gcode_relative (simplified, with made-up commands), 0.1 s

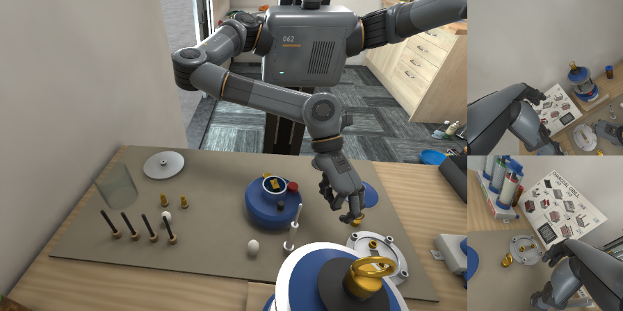R 601 30 117, 1 -1 -100, 88 47 1, 63, tips 17 7 124, 27 87 125, 6 87 125, -13 40 67. L 611 120 500, 0 0 -100, -100 0 0, 96, tips 17 13 122, 29 -106 123, 6 -107 125, -18 -107 121. Base. Camera 952 -176 562, -75 -7 -66, -8 100 -2

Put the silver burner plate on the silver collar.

T1 G91 G1 X3.7 Y8.9 Z-2.0 A-0.2 B0.1 C4.0 S63.5
